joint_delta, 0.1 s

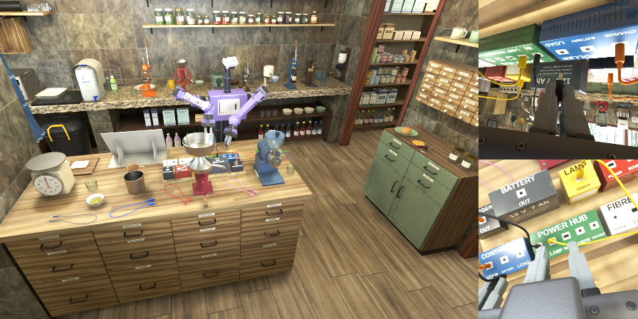R joints 135 42 51 96 73 75 -141, 623 -242 219, 52 -10 -85, -19 -98 0, 27. L joints 124 3 50 92 -115 -31 97, 613 -105 140, 69 -43 -58, 55 84 4, 11. Torso joints 760. Base. Camera 2397 -405 1128, -83 19 -53, 21 98 1

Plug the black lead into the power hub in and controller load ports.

R500500500501500500501500 L410452505389442488551489
